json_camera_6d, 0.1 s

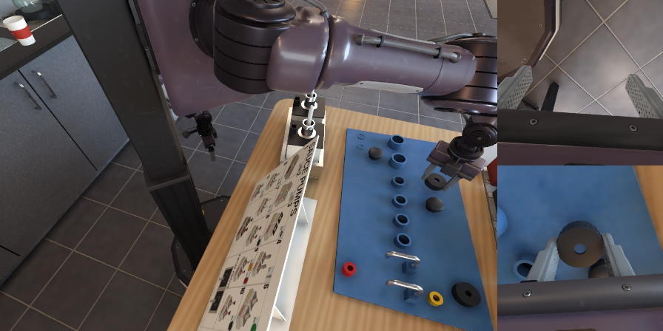R 543 46 773, 3 62 78, 75 50 -43, 48. L -185 -74 1260, 3 62 78, -36 -72 59, 110. Base. Camera 1478, -3 -62 -78
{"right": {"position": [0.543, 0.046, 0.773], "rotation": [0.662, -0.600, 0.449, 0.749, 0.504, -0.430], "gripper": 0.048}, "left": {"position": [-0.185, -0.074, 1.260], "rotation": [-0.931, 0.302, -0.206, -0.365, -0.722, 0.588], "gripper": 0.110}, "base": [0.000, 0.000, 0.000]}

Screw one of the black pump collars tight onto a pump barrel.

{"right": {"position": [0.525, 0.014, 0.754], "rotation": [0.584, -0.647, 0.490, 0.811, 0.443, -0.382], "gripper": 0.038}, "left": {"position": [-0.185, -0.074, 1.260], "rotation": [-0.931, 0.303, -0.205, -0.365, -0.722, 0.588], "gripper": 0.110}, "base": [0.000, 0.000, 0.000]}
